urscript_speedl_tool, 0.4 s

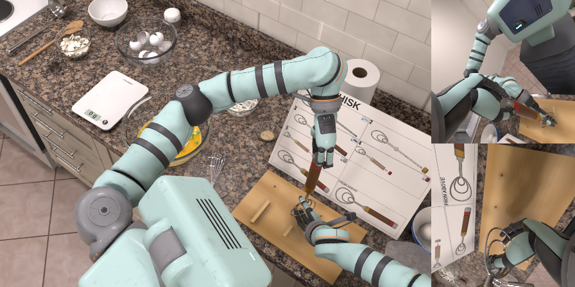R 200 1114 586, -31 12 94, 4 99 -11, 41, tips 15 14 105, 19 72 106, 4 64 107. L 207 864 577, 1 100 0, -14 0 99, 19, tips 14 -24 104, 18 -55 105, 3 -55 105. Base. Camera 1197, -2 81 58, 100 2 0

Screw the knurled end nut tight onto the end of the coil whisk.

speedl(in_tool([-0.002, 0.000, 0.002, 0.00, 0.00, 0.00]), a=5) # right
rq_move(171) # right
set_thumb([0.000, 0.000, 0.000]) # right
set_index([0.000, 0.000, 0.000]) # right
set_middle([0.000, 0.000, 0.000]) # right
speedl(in_tool([0.001, 0.001, 0.001, 0.00, 0.00, 0.00]), a=5) # left
rq_move(241) # left
set_thumb([-0.004, 0.009, 0.004]) # left
set_index([0.000, -0.007, 0.002]) # left
set_middle([0.000, 0.000, 0.000]) # left
set_base([0.000, 0.000, 0.000])
